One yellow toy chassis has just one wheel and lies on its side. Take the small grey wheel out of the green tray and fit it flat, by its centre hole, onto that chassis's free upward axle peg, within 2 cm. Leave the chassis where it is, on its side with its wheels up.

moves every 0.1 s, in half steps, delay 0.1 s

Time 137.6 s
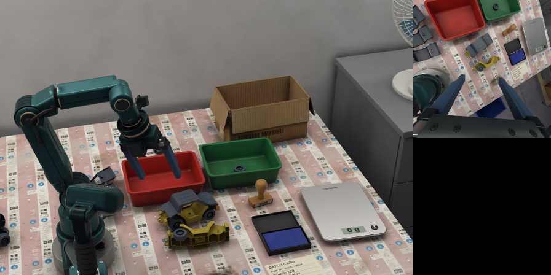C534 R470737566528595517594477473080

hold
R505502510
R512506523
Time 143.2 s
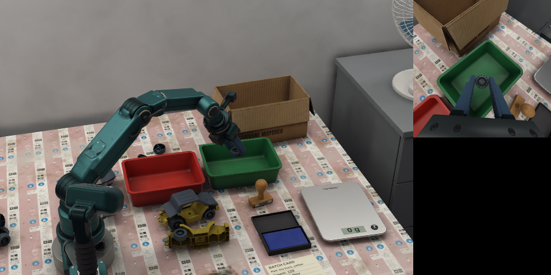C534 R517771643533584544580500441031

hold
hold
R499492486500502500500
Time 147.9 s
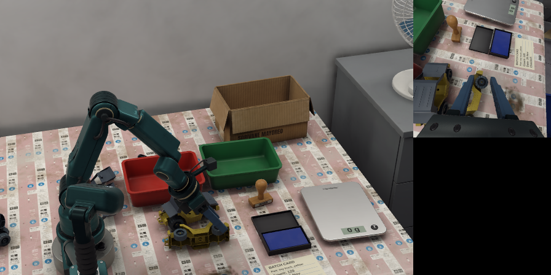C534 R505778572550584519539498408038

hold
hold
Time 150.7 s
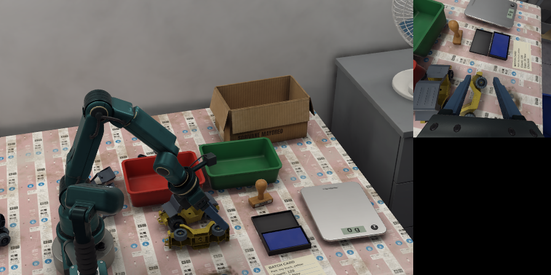C534 R505772572551584520539498408079

R512432501
R514440501500500500500
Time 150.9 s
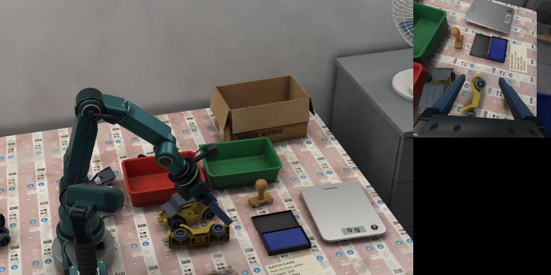C534 R506767572551584519539498408079

R512454501
R510472501
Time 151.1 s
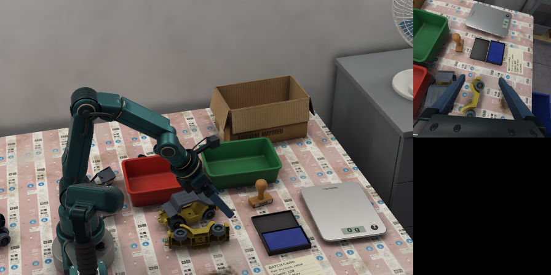C534 R507761573551584519539497408079

hold
hold
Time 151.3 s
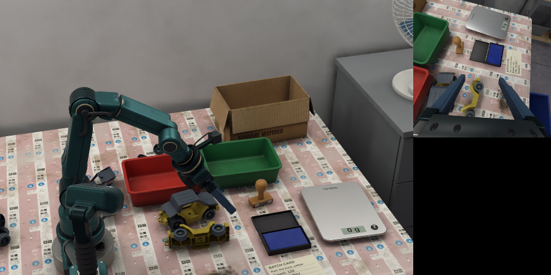C534 R508760573551584519539498408079

hold
hold
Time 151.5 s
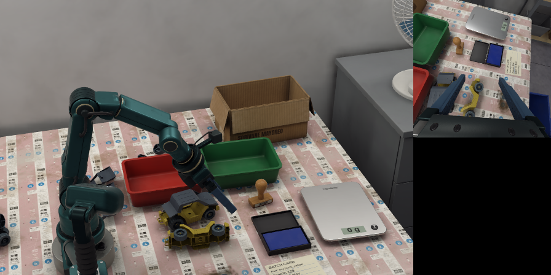C534 R508760573551584519539498408079

hold
hold
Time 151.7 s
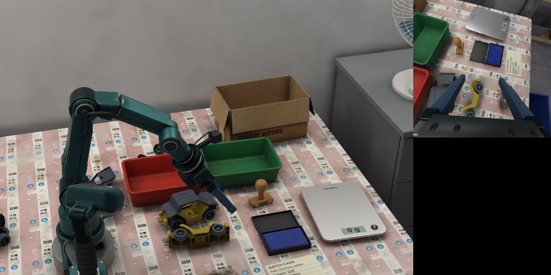C534 R508760573551584519539498408079

hold
hold
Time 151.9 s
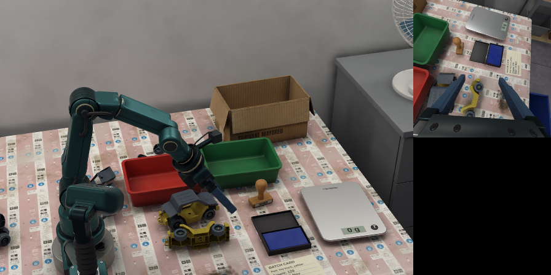C534 R508760573551584519539498408079

hold
hold
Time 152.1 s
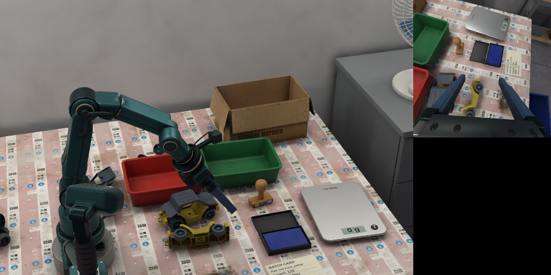C534 R508760573551584519539498408079

done
